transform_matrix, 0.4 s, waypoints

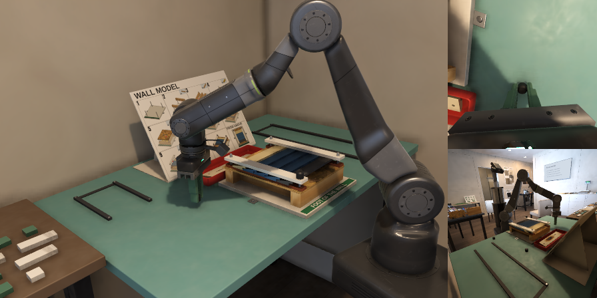R 450 348 22, 0 0 -100, -60 80 0, 18. Base. Camera -444 788 534, 80 -48 -36, -53 -85 -5
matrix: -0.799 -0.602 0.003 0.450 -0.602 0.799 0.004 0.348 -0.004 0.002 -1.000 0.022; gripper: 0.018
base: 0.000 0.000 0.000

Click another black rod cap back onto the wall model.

matrix: -0.799 -0.601 0.002 0.493 -0.601 0.799 0.004 0.239 -0.004 0.002 -1.000 0.118; gripper: 0.000
base: 0.000 0.000 0.001
